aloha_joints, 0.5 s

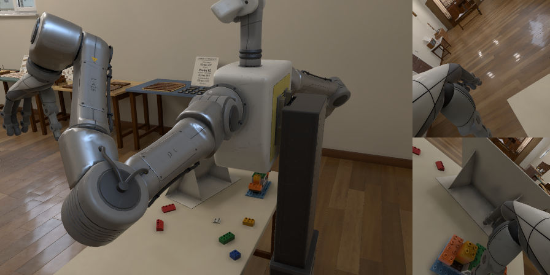R joints -54 61 -4 94 -25 9 80, 183 -613 146, 1 0 -100, 100 0 1, 72, tips 9 -10 133, 17 111 135, 6 47 82, -11 44 71. L joints -3 83 48 139 93 -99 44, 402 449 667, 0 0 -100, -100 0 0, 104, tips 9 10 133, 25 -112 135, 6 -113 135, -11 -113 131. Torso joints 905. Base. Camera -241 974 917, 38 -86 -34, -92 -40 -2
[-0.053, 1.444, 0.835, 2.434, 1.616, -1.723, 0.768, 1.00, 0.009, 0.010, 0.133, 0.025, -0.112, 0.135, 0.006, -0.113, 0.135, -0.011, -0.113, 0.131, -0.948, 1.072, -0.070, 1.642, -0.445, 0.149, 1.395, 0.70, 0.009, -0.010, 0.133, 0.017, 0.111, 0.135, 0.006, 0.047, 0.082, -0.011, 0.044, 0.071, 0.905, 0.000, 0.000, 0.000]

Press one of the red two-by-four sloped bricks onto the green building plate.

[-0.053, 1.444, 0.835, 2.434, 1.616, -1.723, 0.768, 1.00, 0.009, 0.010, 0.133, 0.025, -0.112, 0.135, 0.006, -0.113, 0.135, -0.011, -0.113, 0.131, -0.958, 1.076, -0.101, 1.744, -0.426, -0.005, 1.469, 0.60, 0.010, -0.001, 0.134, 0.016, 0.107, 0.136, 0.007, 0.047, 0.080, -0.011, 0.044, 0.072, 0.905, 0.000, 0.000, 0.000]
